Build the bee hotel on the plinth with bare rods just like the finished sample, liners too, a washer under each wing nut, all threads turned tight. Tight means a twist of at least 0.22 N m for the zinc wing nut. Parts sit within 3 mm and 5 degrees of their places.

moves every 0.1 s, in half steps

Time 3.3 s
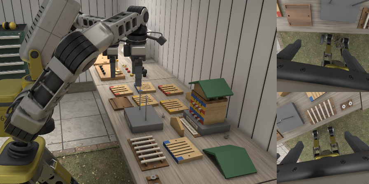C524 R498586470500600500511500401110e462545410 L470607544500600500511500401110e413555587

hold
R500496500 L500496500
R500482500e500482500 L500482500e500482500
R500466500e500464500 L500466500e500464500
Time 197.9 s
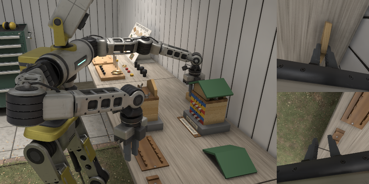C524 R495637427500600500560500580026e436570387 L578657590500600500595500530013e507586596

hold
L500496500
L500472500
L495444497
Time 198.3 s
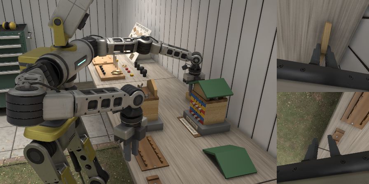C524 R495637427500600500560500580026e436570387 L578654590501600500595499530013e507585597

L486412488
L475390482500502498500
L458384471e465436547
L442392459499500496500e458440550
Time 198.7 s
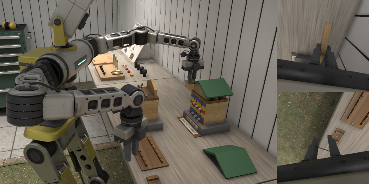C524 R495637427500600500560500580026e436570387 L572633586502600500596498529013e502573605

L428404450501500496500
L419416443501500496500
L412428436499502496500
L407438433499502496500
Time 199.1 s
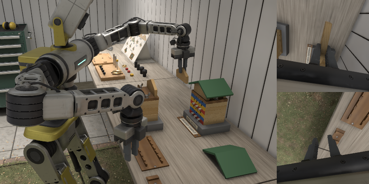C524 R495637427500600500560500580026e436570387 L556614574507600501596493529013e493565615

L405444429501502494500
L402448428501500494500
L400450428499500494500
L402450428499502496500e491464493
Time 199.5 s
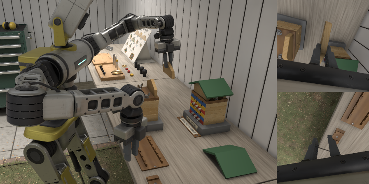C524 R495637427500600500560500580026e436570387 L535603559513599501595488528013e488561618

L402450428499502496500
L402454426499500496500
L400464428501502494500
L402478428501502494500
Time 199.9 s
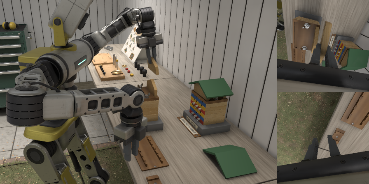C524 R495637427500600500560500580026e436570387 L514593545518598502595483527013e488552613

L407506431499502496500e511456456
L418536439499500496500e516464453
L440568456500500498500e523484457
L460586468e528502463
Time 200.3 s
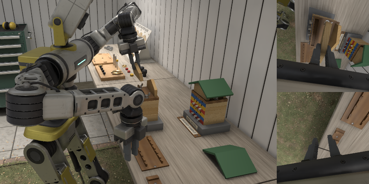C524 R495637427500600500560500580026e436570387 L497600533522598502594478526013e492544603

L479580483
L491560493
L498534498
L500512498
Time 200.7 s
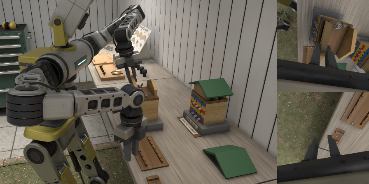C524 R495637427500600500560500580026e436570387 L495613531521598502594479526013e496547600

hold
hold
L502504498
L502510498500502498500
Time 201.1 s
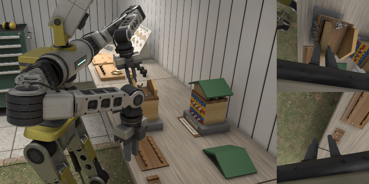C524 R495637427500600500560500580026e436570387 L495613530521598502594479526013e496547599

L502514498
L500514500
L500508502
L499504504
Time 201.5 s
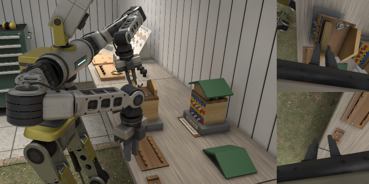C524 R495637427500600500560500580026e436570387 L495616530522598501594479525013e497549599

L499502504502500502500
hold
L500504500504500501500
L498504498506500501500
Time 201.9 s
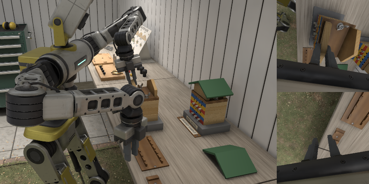C524 R495637427500600500560500580026e436570387 L495616531521598503594479525013e497548598

L495504497
L494502499502500502500
L498500498499500506500
L500500500496500513500
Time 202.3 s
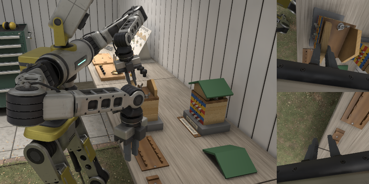C524 R495637427500600500560500580026e436570387 L494617530520598505595479525013e498548596

L504502501494500521500
L506504501492500526500
L508506501494500523500
L506506501495500517500
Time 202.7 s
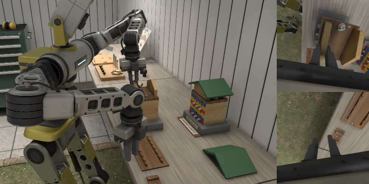C524 R495637427500600500560500580026e436570387 L496617531505600501597495525013e498553601

L504504501497500509500
hold
hold
L500504500500500500517
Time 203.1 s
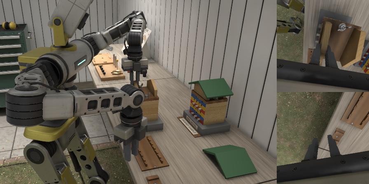C524 R495637427500600500560500580026e436570387 L496618531501600500597499525013e498555602

hold
L502502500
hold
hold
hold
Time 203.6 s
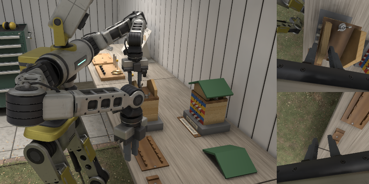C524 R495637427500600500560500580026e436570387 L497618531500600500597499525030e499555602

L500494500
L500474500
L500452500e486476502
L501448504e485476507
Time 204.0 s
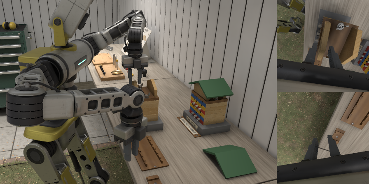C524 R495637427500600500560500580026e436570387 L497613531501600500597499525030e497553603

L504456513e484486515
L520476545e475512543
L536494577e461534570
L546506604e448552586
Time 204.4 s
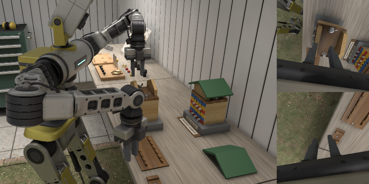C524 R495637427500600500560500580026e436570387 L501607540501600500597500525030e491554611

L551510617e440560586
L554514623e436562576
L556516622e436554562
L553516621
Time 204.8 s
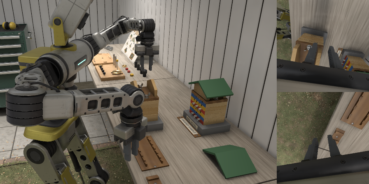C524 R495637427500600500560500580026e436570387 L512610565500600500597500526030e478567628

L550512615
L540510592
L529508564
L518504531
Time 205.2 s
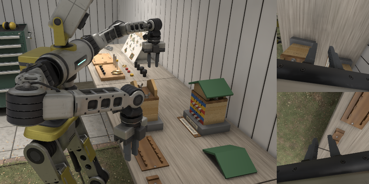C524 R495637427500600500560500580026e436570387 L520612585500600500597500525030e470574633

hold
hold
L500500500
hold
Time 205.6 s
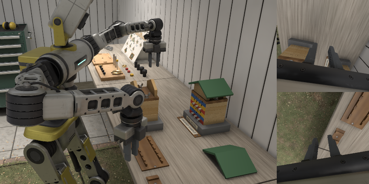C524 R495637427500600500560500580026e436570387 L521612586501600500597499525030e470574633

R503502504502500500500
R508504511506500497500
R516508520510500496500
R526514530515498493500
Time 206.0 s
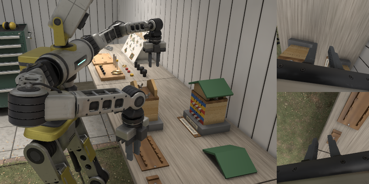C524 R498638430502600505560495580026e437571387 L521612586501600500597499525030e470574633

R535518541521498490500e517502505
R543518549524500488500e521504506
R550518556528500483500e521508506
R558520563533502480500e524510508
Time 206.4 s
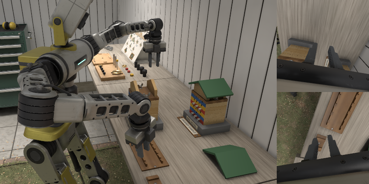C524 R507642441512596524558474577026e442572388 L521612586501600500597499525030e470574633

R564516566537504477500e526512510
R572512567536508475500e530516511
R578510564538510473500e531518513
R584506561538514471500e533524515
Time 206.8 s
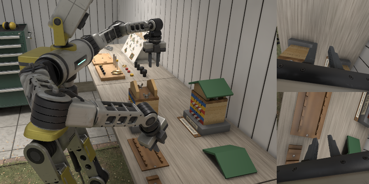C524 R523645455531583547555444562026e448575391 L521612586501600500597499525030e470574633

R588502552535518468500e531526515
R589498543535520466500e531524517
R589496531533524466500e531530517
R586494518528526465500e532530519
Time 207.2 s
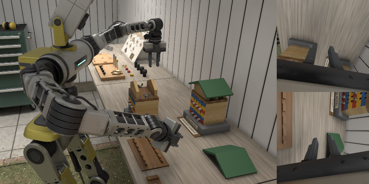C524 R542644463556559558546420538026e456581395 L521612586501600500597499525030e470575633

R580494506524528465500
R574500495521532468500
R567496486517532469500
R555498480513530471500
